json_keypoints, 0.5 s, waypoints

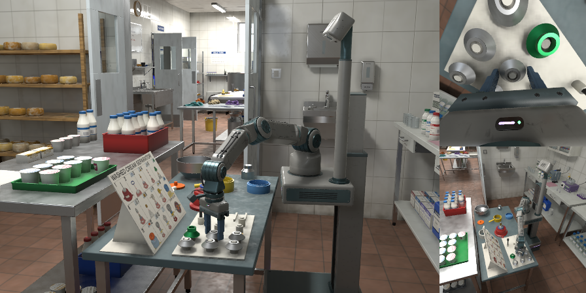R 416 612 37, 0 1 -100, 70 -72 -1, 62. Base. Camera 229 2030 609, 11 -98 -18, -99 -12 0
{"arm": {"points": [416.1, 611.6, 157.3, 387.0, 641.6, 37.6, 444.2, 582.8, 37.0]}, "base": [0.0, 0.0, 0.000]}

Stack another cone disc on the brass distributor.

{"arm": {"points": [416.0, 610.9, 179.9, 390.2, 637.3, 60.2, 440.6, 585.6, 59.7]}}
